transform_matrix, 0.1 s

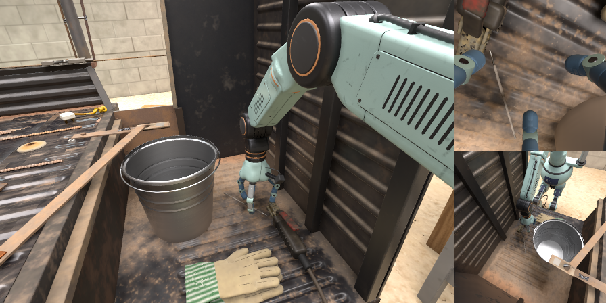R 600 10 95, -9 4 -100, 9 100 3, 83, tips 0 -56 146, 40 23 146, -40 23 146. Camera 59 235 593, 85 -22 -47, -28 -96 -5
matrix: -0.992 0.089 -0.091 0.600 0.086 0.996 0.037 0.010 0.094 0.029 -0.995 0.095; gripper: 0.083; thumb: 0.000 -0.056 0.146; index: 0.040 0.023 0.146; middle: -0.040 0.023 0.146

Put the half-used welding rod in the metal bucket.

matrix: -0.996 -0.054 -0.069 0.612 -0.056 0.998 0.026 0.008 0.067 0.030 -0.997 0.091; gripper: 0.064; thumb: 0.000 -0.047 0.147; index: 0.029 0.016 0.135; middle: -0.029 0.016 0.135
